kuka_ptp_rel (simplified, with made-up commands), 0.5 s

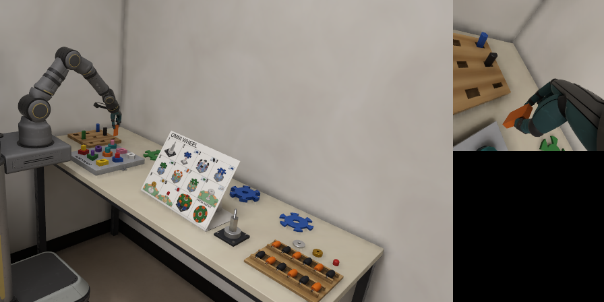R joints 0 30 8 106 35 11 -50, 546 103 932, -1 0 -100, 92 40 -1, 12, tips 13 22 104, 12 56 105, 6 36 54. Torso joints 589. Base. Camera -680 -1651 1597, 74 58 -33, 65 -75 13

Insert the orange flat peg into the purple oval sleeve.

PTP_REL {A1 30.34, A2 -5.56, A3 21.14, A4 16.26, A5 8.41, A6 11.97, A7 -40.36}
GRIP(0.0)
SET_middle({middle_x 0.0, middle_y 1.0, middle_z -0.5})
